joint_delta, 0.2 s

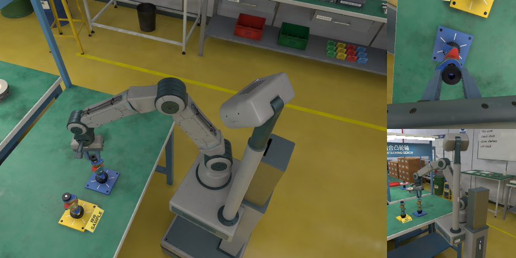R joints -28 25 0 95 0 60 87, 512 245 207, -1 0 -100, 85 53 0, 31. Torso joints 543. Base. Camera -97 639 1221, 25 -57 -79, -88 -46 6

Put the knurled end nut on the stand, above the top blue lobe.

R500504500508501488500469 B500500500
